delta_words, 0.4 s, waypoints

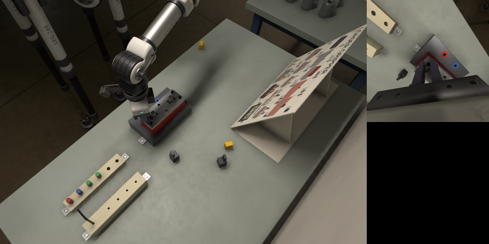R -139 722 443, 0 100 0, -25 0 97, 14. Base. Camera 823, -1 87 50, 100 2 0

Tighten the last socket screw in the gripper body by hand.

R right 0 cw 3 close 14 B500500500
